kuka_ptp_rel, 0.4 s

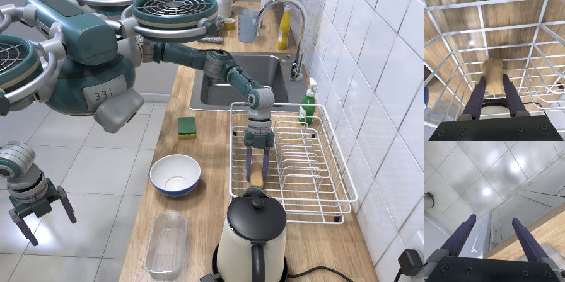R joints 84 68 -80 113 -91 95 -136, 309 -276 94, 0 0 -100, 0 100 0, 80. L joints 72 44 -71 62 88 -68 -31, 491 241 49, 30 -30 -91, 70 71 0, 35. Torso joints 602. Camera 881 -283 742, -56 50 -66, 67 74 0

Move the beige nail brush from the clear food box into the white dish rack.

L: GRIP(49.9)
